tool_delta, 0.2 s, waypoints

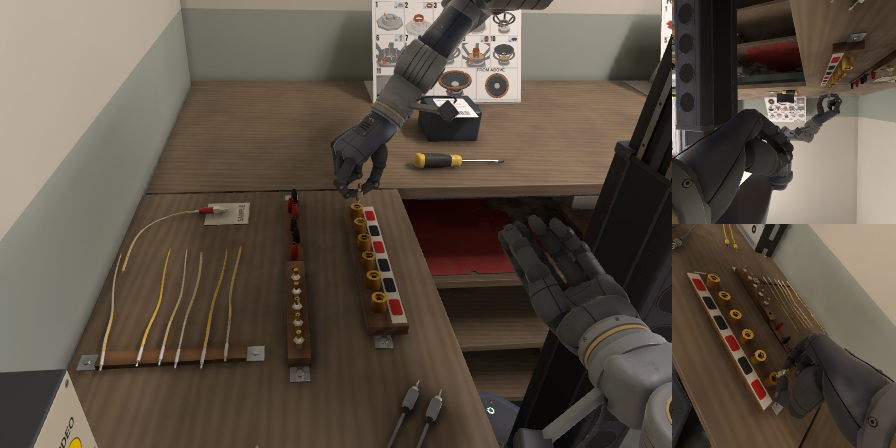R 48 436 737, -7 100 -5, -81 -8 -58, 1, tips 18 34 106, 18 57 108, 6 45 63, -10 41 57, -22 41 51. L 195 299 429, -46 -46 76, -39 -66 -64, 0, tips 15 -42 123, 21 -51 125, 4 -49 124, -12 -51 122, -27 -53 109. Base. Camera 493, 2 56 83, 100 -3 0

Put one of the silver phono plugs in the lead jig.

R499499501501500500499t500506497i501494497m500500500r500501499l500501499 L500500500500500500500t501498500i500503499m500500500r500500500l500500500 B500500500
